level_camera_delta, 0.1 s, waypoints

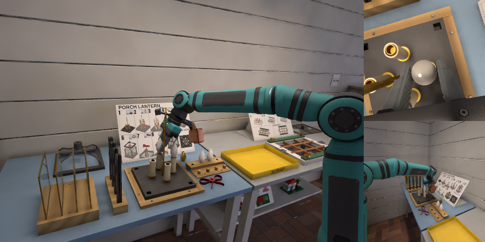R -66 405 848, -43 89 -17, -40 -1 92, 34. Base. Camera 555, 2 31 95, 100 -7 0

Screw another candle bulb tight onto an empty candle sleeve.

R500499500499473499505 B500500500
